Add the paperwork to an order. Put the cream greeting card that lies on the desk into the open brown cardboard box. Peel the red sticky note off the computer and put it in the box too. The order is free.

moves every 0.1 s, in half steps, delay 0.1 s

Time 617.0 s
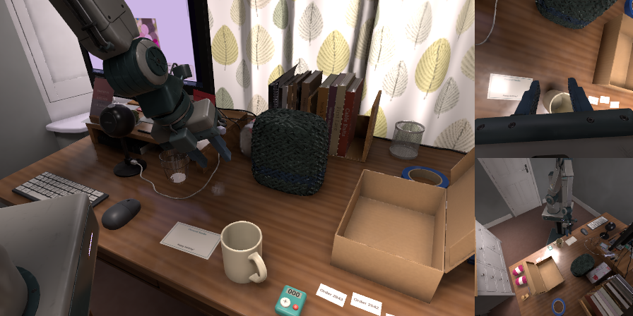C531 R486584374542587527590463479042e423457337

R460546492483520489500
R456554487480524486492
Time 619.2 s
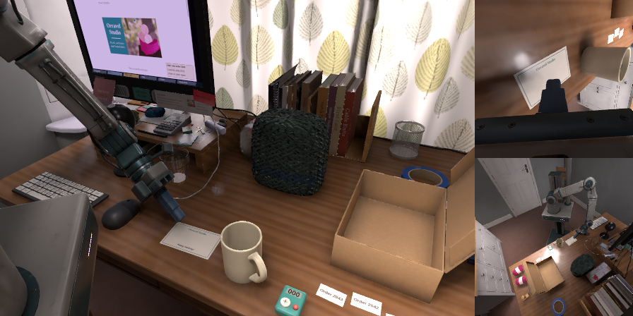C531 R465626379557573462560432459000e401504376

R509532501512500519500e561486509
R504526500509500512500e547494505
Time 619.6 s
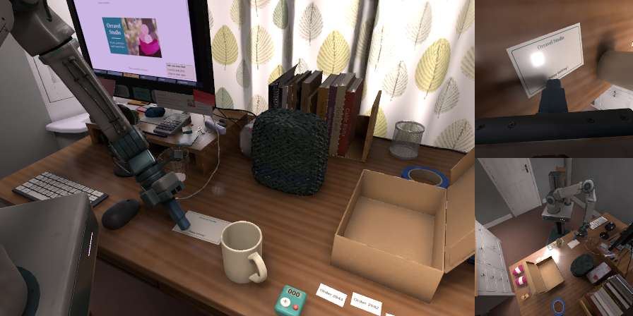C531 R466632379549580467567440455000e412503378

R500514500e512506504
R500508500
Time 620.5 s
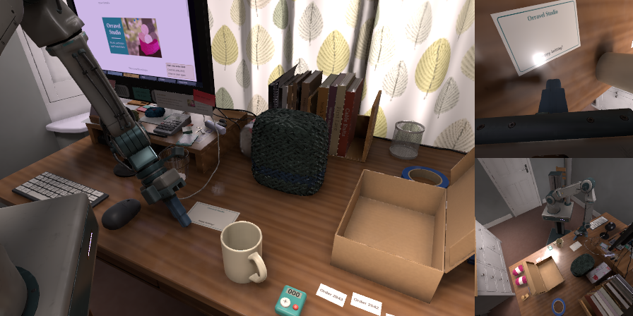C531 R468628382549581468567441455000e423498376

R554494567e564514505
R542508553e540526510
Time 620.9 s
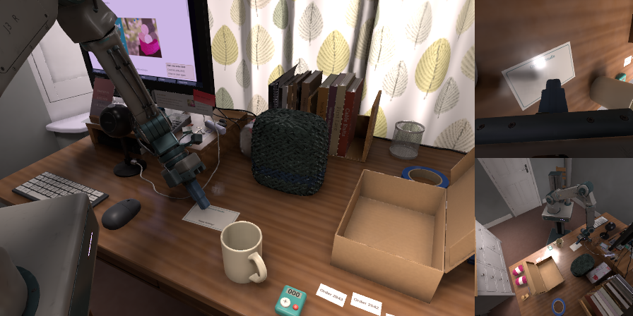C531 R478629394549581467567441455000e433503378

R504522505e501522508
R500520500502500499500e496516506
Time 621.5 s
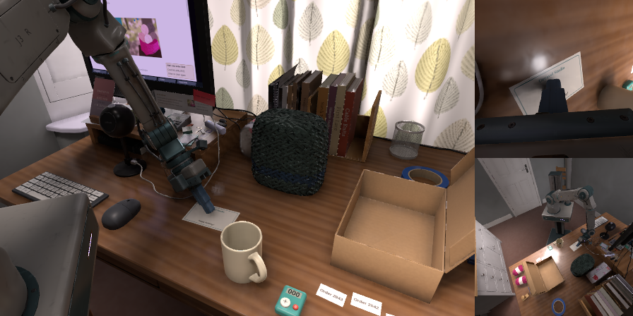C531 R479633396549581467567441455000e434507380

hold
R499506498
R497508497
R486508486500498500500
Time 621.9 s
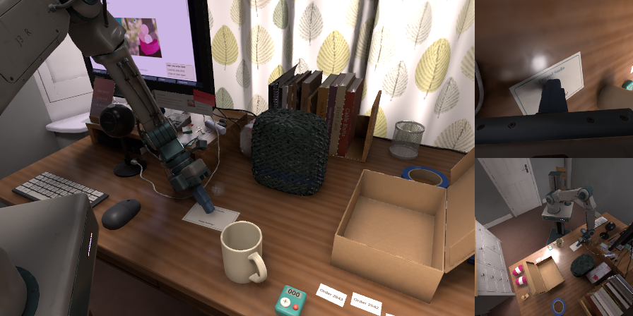C531 R479633396549581467567441455000e433507380

R471508470500494500500
R455510455499492503500
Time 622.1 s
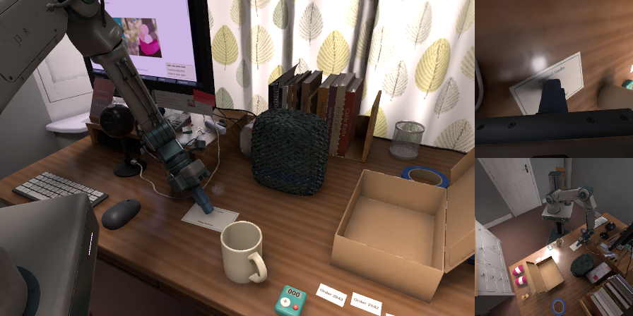C531 R477633393550581469568441456000e430506379

R447510445499492503500
R446510444499492503500
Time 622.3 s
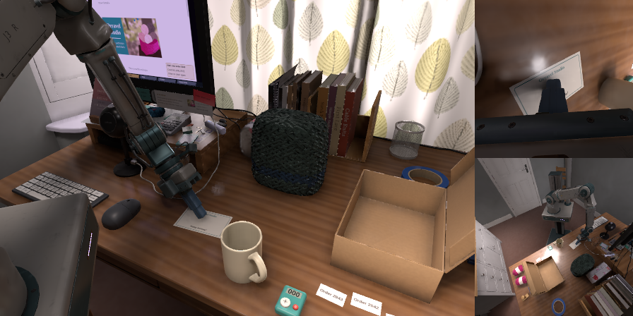C531 R472633388551581470569441459000e425504379

R445510442499492503500
R445510442499490503500e438494494
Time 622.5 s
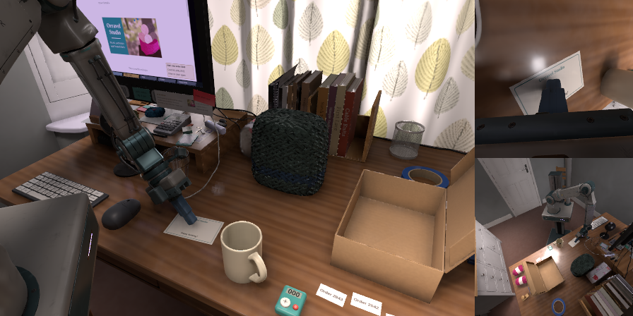C531 R466633383552581472570441461000e420502378

R445510442499490503500e433498492
R445510442499490503500e432502490
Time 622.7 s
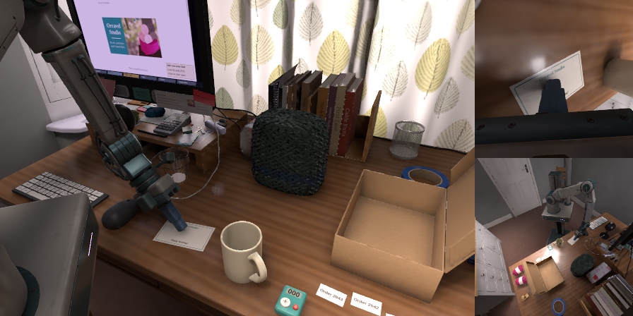C531 R461633378553581475572441464000e412501377

R445510442497492503500e434504489
R445510442497492503500
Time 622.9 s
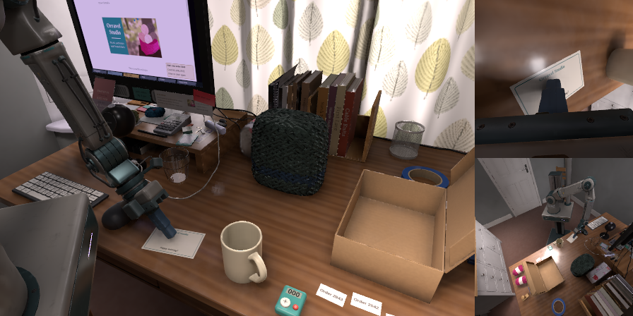C531 R456633372554581476573441466000e404501375

R448510443499492503500
R455510451499492503500
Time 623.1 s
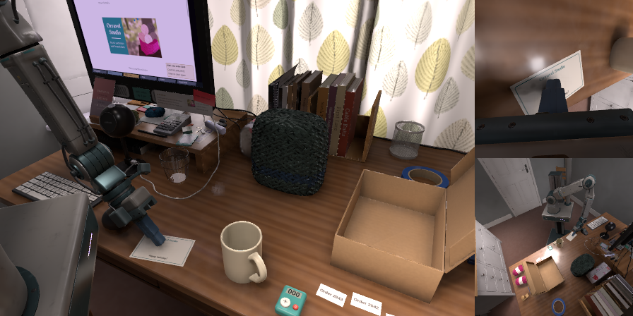C531 R451633367555581478574441468000e397501373

R467508464499494503500
R481492479
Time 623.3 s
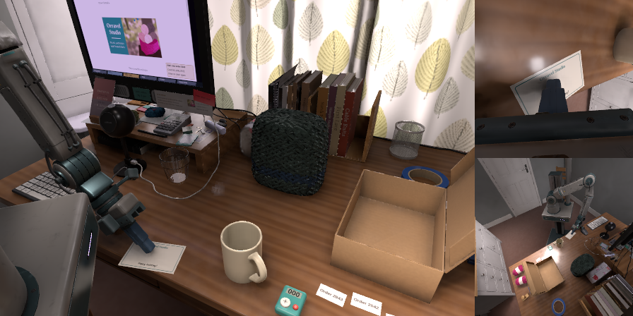C531 R447633363556581479575441470000e391501371

R489474489498500501500
R476470492495500493500
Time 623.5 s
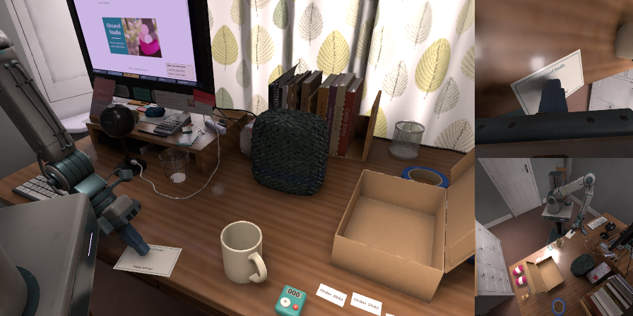C531 R446631362555581479575441471000e391498370

R453478488492500484500
R425488484490500474500
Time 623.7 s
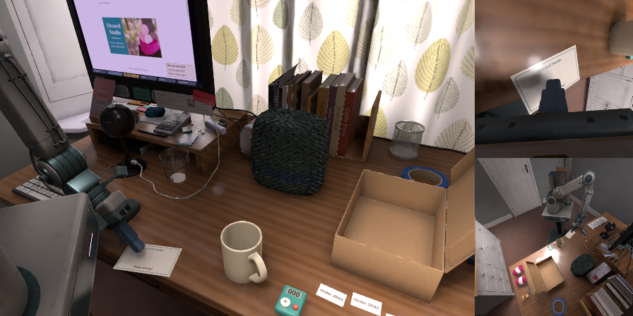C531 R441628361560577477572436472000e389497368

R416498481488500468519
R434516485489500470500e433560492
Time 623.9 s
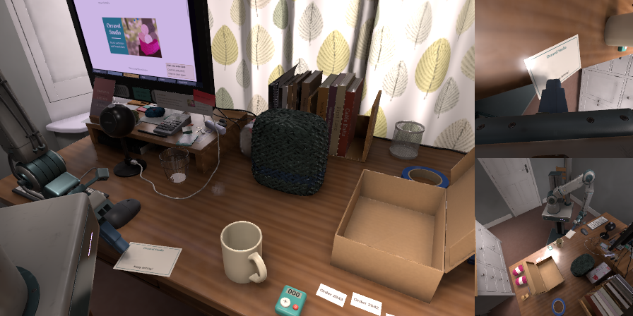C531 R432628359568568474564427475002e381500366

R462532491490502474530e448574503
R485538495492502479500
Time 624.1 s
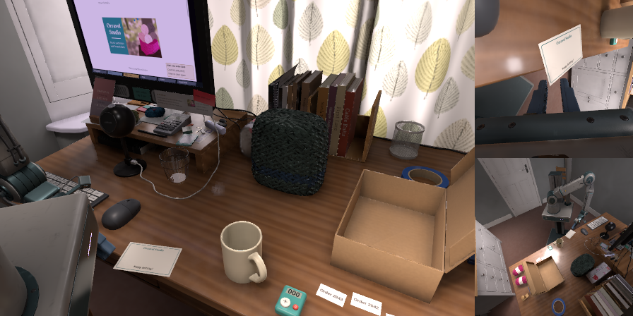C531 R427631358575560471556420478032e375508366

R499536496495500487500e491560516
R502522499497500493500
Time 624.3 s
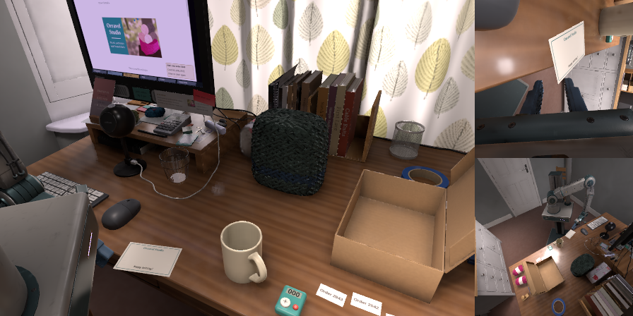C531 R427635357578555470551417480032e374515368

R503508501499500498500
hold
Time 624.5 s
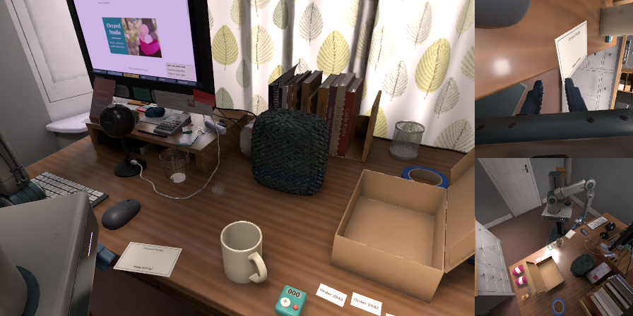C531 R427636358578554469550416480032e374517368

hold
R517500494
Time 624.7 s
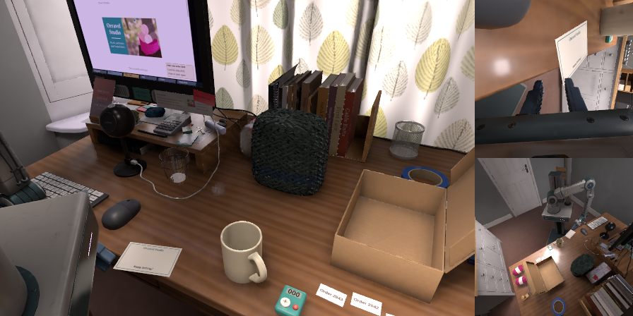C531 R427636358578554470551416480032e374516368

R534500489
R542498486498500501500
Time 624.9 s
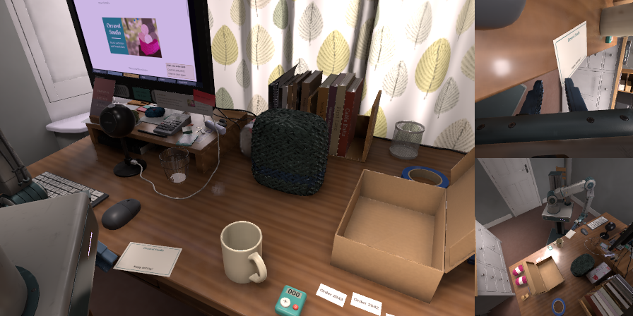C531 R431636356578554470550416480032e375517369

R536498488
R521498492
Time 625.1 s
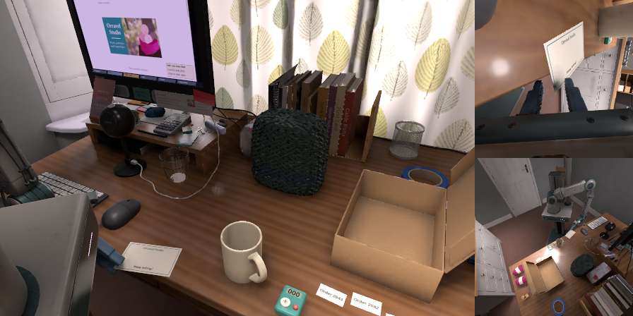C531 R435636355578554469551416481032e376517370

hold
R500500500
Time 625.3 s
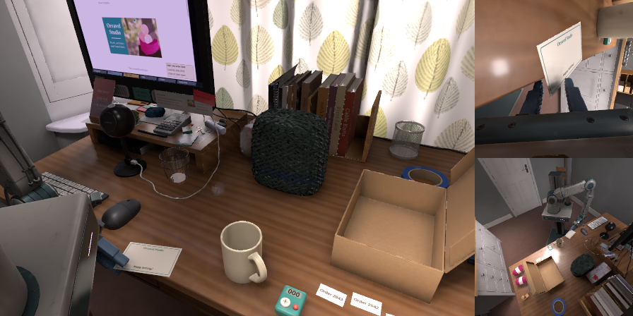C531 R436636355578554469551416481032e376517370

R500500500500500500468
hold
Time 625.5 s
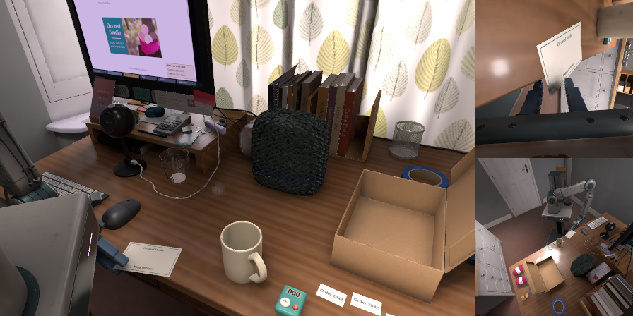C531 R436636355578554469551416481012e376517370

hold
hold
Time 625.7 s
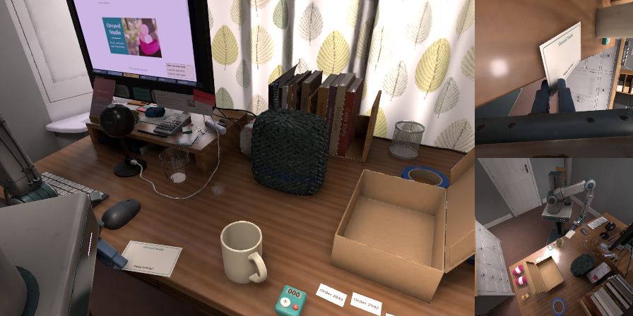C531 R436635355579553469550415481011e376517370

R500502500501500504500
R501484504
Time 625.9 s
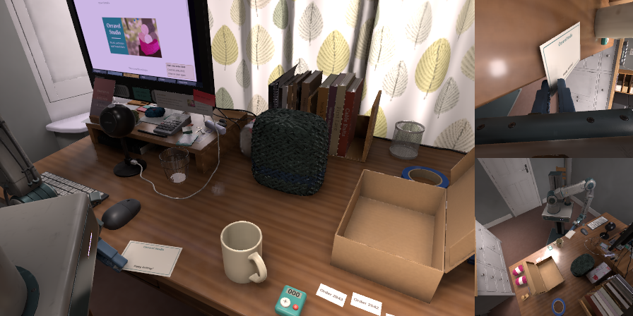C531 R436635355579553469549415481010e376517370

R505464509
R508444514
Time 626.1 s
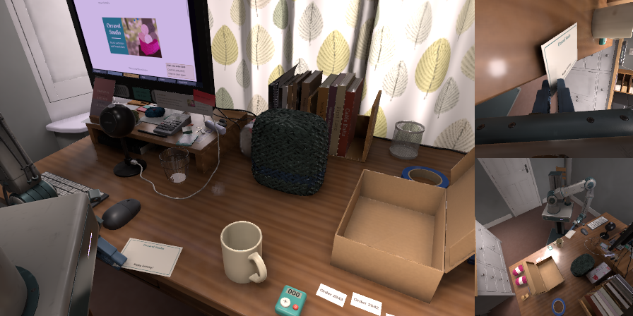C531 R436631356579553469549415481007e377513369

R510432520e520426479
R513426523501496504500
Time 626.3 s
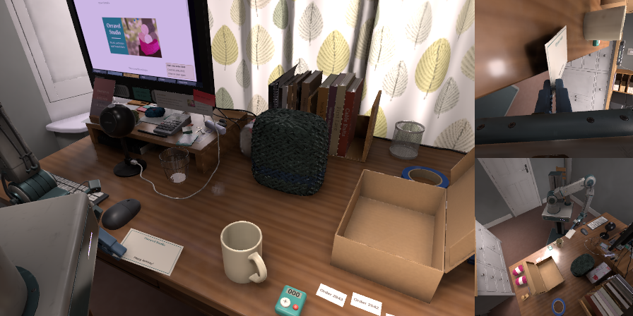C531 R437624357579553468550415481002e379505368

R517426528501494504500
R529420536501492504500
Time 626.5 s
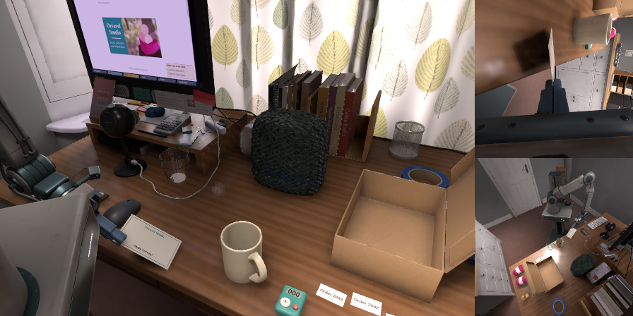C531 R439616360579554470551416481000e382497365

R537414541501492504500
R543412544501490504500
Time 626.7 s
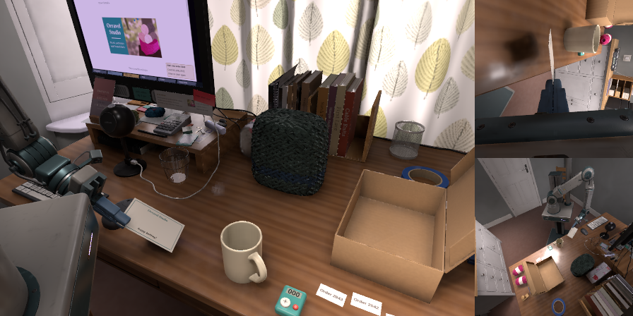C531 R443607365579555473553417482000e387488362

R546414542501490504500
R556420539501492504500e544436464
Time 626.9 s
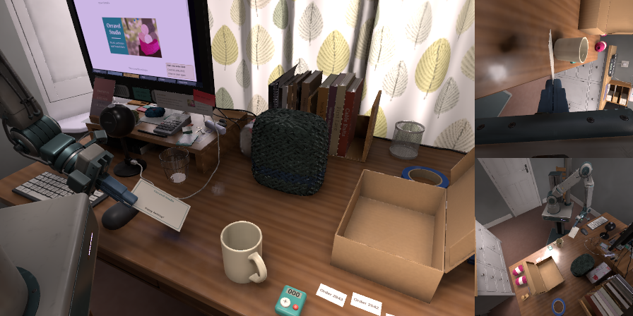C531 R448597369579557476555418484000e393480358

R567428530501494504500
R580442514503496503500
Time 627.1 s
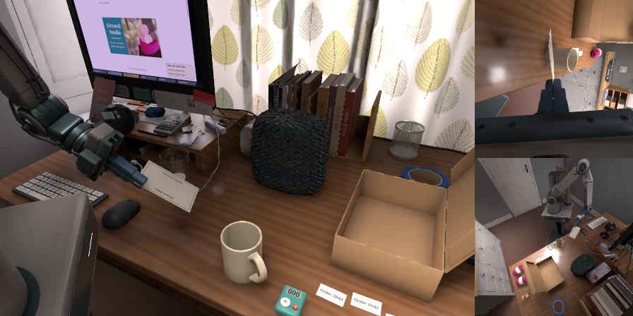C531 R454589373578558478557419485000e398474354

R590456500504498505500
R595472485503502507500
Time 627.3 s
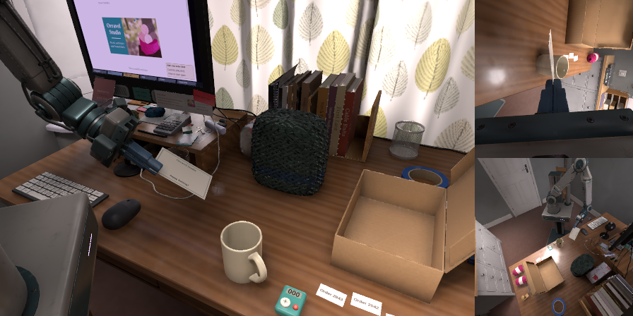C531 R464584373577560479558420484000e404469351

R598486475503504507500
R597496469503506507500
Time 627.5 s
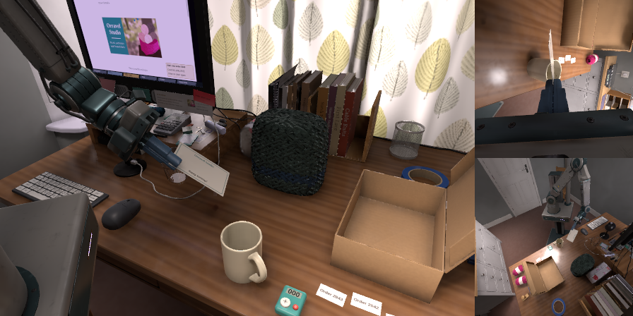C531 R475583371575563479560422483000e410467350

R597500467503506507500e548494501
R598500465503506507500e548498503
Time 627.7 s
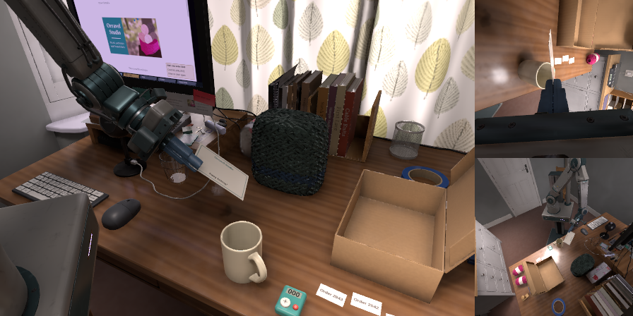C531 R485583367572565478562424480000e416466350

R598502465504506509500e553498503
R598502465505506509500e558500501
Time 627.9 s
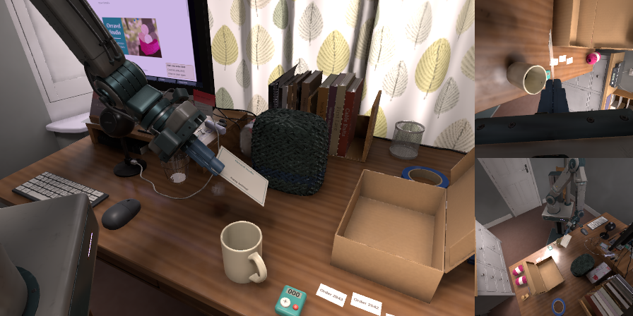C531 R496583364570568477564427478000e422466351

R598500465505506507500e563502502
R597500467503506507500e566504500
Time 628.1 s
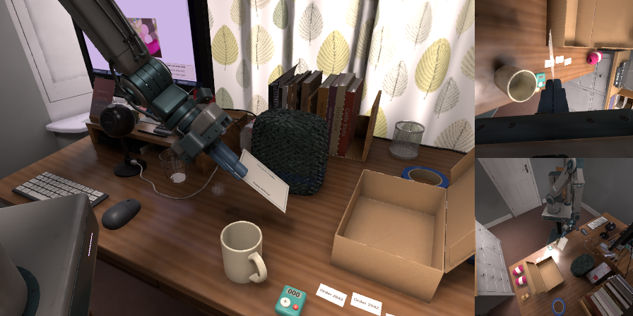C531 R506583360567570476566429475000e429466351

R598502471503506507500e570508499
R599504473503506507500e575510495
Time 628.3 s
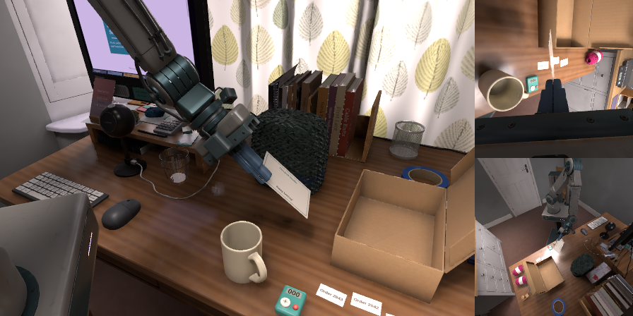C531 R517583357564573475567431473000e436467351

R600504475504508509500e580512491
R602506480504508509500e585514487
